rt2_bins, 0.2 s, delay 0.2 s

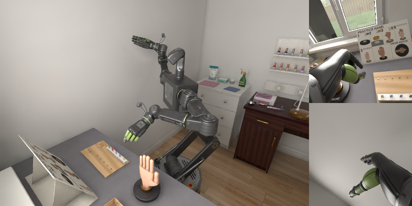R 273 -279 673, 88 39 27, 37 -92 13, 96, tips 15 -12 123, 21 106 124, 4 106 125, -13 107 122, -28 104 102. L 469 369 206, 53 -9 -85, -62 -72 -31, 2, tips 15 -34 124, 16 -60 125, 6 -44 74, -10 -40 66, -21 -39 59. Base. Camera 536 1161 789, -25 -87 -42, -96 27 1

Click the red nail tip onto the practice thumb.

0 128 128 128 128 128 128 0 128 128 128 128 128 128 128 128 128 128 128 128 128 128 128 140 99 108 133 144 125 240 128 128 128 128 128 128 128 128 128 128 128 128 128 128 128 128 128 128
